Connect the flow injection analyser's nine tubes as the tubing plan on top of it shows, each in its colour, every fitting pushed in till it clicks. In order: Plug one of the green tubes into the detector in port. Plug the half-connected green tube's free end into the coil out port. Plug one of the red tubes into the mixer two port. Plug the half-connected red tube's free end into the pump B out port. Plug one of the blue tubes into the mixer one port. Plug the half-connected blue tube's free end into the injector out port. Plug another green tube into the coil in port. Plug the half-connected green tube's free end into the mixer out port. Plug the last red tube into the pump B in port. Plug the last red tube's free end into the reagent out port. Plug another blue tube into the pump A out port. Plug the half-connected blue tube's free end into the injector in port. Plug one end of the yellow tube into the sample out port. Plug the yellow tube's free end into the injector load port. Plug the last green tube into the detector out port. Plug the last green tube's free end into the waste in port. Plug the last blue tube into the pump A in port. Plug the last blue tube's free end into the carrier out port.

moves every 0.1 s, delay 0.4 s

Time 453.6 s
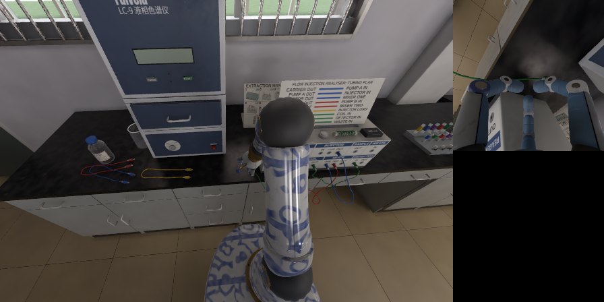C547 R530669384491592538479461590019t500482633i515509633m484509632e530547311 E495547

R499508528503499501500
R500505520
R501502509
hold
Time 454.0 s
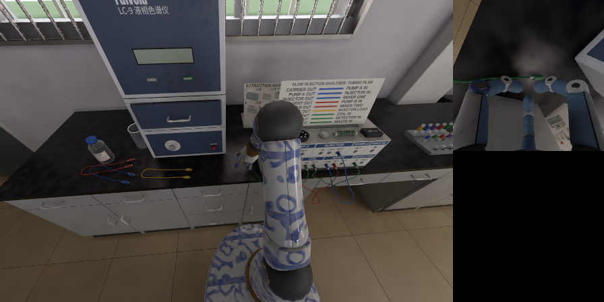C547 R528673396489591540477458588019t500482633i515509633m484509632e531555320 E495547

R500500499501500500500
R501500500
hold
hold
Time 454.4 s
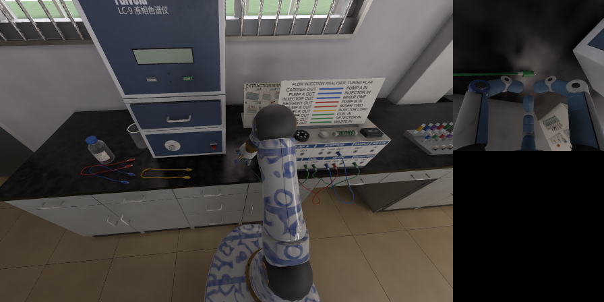C547 R528677406488589543476455586019t500482633i515509633m484509632e531559326 E495547

hold
hold
hold
hold
